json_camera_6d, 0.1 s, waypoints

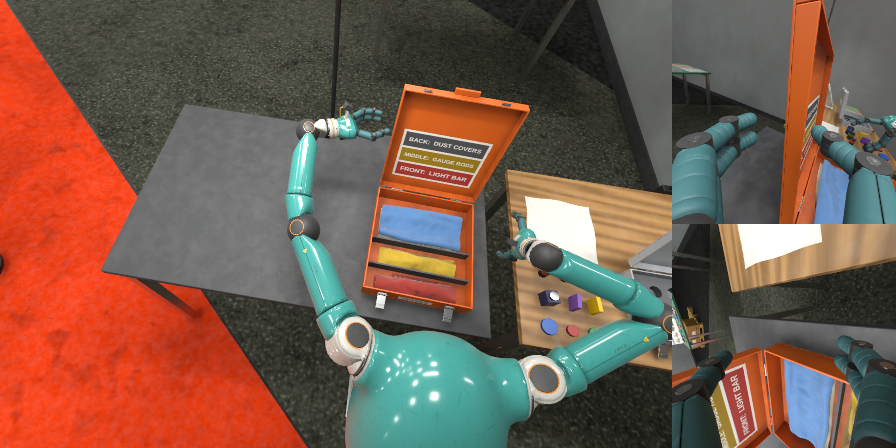R 549 36 1096, 10 -20 97, -17 96 21, 115, tips 0 -67 145, 12 66 147, -12 65 146. L 142 -314 1081, 97 -16 21, 25 78 -57, 59, tips 0 39 145, 12 -38 147, -12 -38 147. Base. Camera 1124, 5 -46 -89
{"right": {"position": [0.549, 0.036, 1.096], "rotation": [0.980, 0.188, -0.057, -0.172, 0.961, 0.215], "gripper": 0.115, "thumb": [0.000, -0.067, 0.145], "index": [0.012, 0.066, 0.147], "middle": [-0.012, 0.065, 0.146]}, "left": {"position": [0.142, -0.314, 1.081], "rotation": [0.072, -0.603, -0.794, 0.250, 0.782, -0.571], "gripper": 0.059, "thumb": [0.000, 0.039, 0.145], "index": [0.012, -0.038, 0.147], "middle": [-0.012, -0.038, 0.147]}, "base": [0.000, 0.000, 0.000]}

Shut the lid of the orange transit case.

{"right": {"position": [0.549, 0.036, 1.096], "rotation": [0.980, 0.189, -0.057, -0.172, 0.961, 0.214], "gripper": 0.115, "thumb": [0.000, -0.067, 0.145], "index": [0.012, 0.065, 0.146], "middle": [-0.012, 0.065, 0.146]}, "left": {"position": [0.146, -0.314, 1.081], "rotation": [0.072, -0.603, -0.794, 0.251, 0.782, -0.571], "gripper": 0.050, "thumb": [0.000, 0.034, 0.145], "index": [0.012, -0.034, 0.147], "middle": [-0.012, -0.034, 0.147]}, "base": [0.000, 0.001, 0.000]}
